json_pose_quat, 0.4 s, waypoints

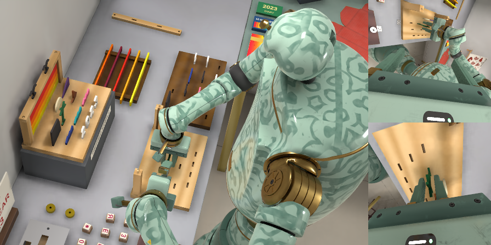R 318 -101 51, -1 1 -100, 100 -9 -1, 22. L 314 140 298, -9 -77 -64, -7 -63 77, 110. Base. Camera 269 944 1628, 1 -61 -80, -99 -13 9
{"right": {"position": [0.318, -0.101, 0.051], "rotation": [0.004, -0.739, -0.674, 0.000], "gripper": 0.022}, "left": {"position": [0.314, 0.140, 0.298], "rotation": [0.425, 0.903, -0.052, -0.025], "gripper": 0.110}, "base": [0.000, 0.000, 0.000]}

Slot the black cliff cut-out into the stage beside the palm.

{"right": {"position": [0.318, -0.101, 0.057], "rotation": [-0.001, -0.740, -0.673, 0.000]}, "left": {"rotation": [0.424, 0.904, -0.054, -0.022]}, "base": [0.000, 0.000, 0.001]}
